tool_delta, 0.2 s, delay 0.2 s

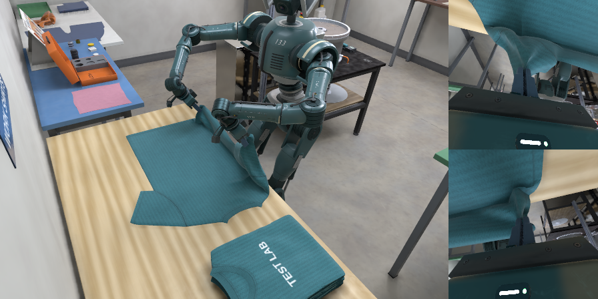R -110 865 1440, 52 81 28, -49 1 87, 3. L 95 768 1036, 44 86 25, -49 0 87, 3. Base. Camera 1751, 1 61 79, 100 -2 0

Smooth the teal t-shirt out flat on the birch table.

R475501518499500499498 L474500516500500500497 B530500500
